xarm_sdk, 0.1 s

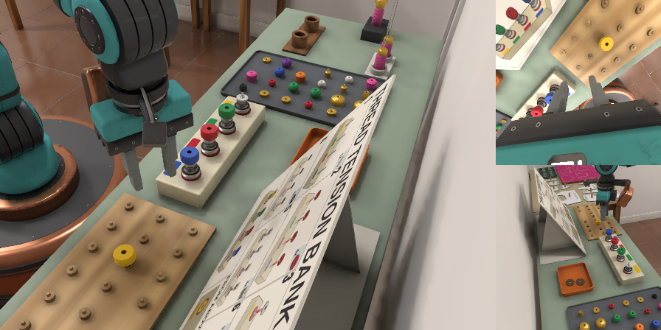R 683 11 106, -1 1 -100, -21 -98 -1, 39. Camera 1079 -226 536, -50 54 -68, 72 70 2
arm.set_servo_cartesian([683.3, 10.6, 106.2, -179.6, 0.4, -12.2])
arm.set_gripper_position(302)

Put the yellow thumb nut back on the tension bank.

arm.set_servo_cartesian([702.9, -45.9, 86.3, -180.1, -0.1, -17.7])
